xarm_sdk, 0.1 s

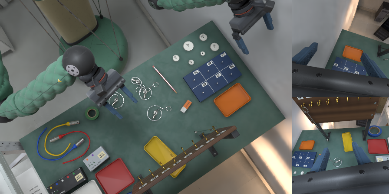R 695 -115 349, 80 14 -58, 16 -99 -1, 58. L 782 385 333, 74 15 -66, 11 -99 -11, 110. Camera 818 -138 1142, -14 12 -98, 62 78 1
right.set_servo_cartesian([694.7, -115.4, 349.1, -178.7, -54.5, 7.9])
right.set_gripper_position(447)
left.set_servo_cartesian([781.8, 385.1, 333.1, -170.2, -48.3, -1.2])
left.set_gripper_position(850)

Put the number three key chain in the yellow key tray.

right.set_servo_cartesian([731.0, -77.5, 347.8, -178.9, -54.5, 5.0])
right.set_gripper_position(427)
left.set_servo_cartesian([782.5, 385.8, 332.6, -170.3, -48.3, -1.3])
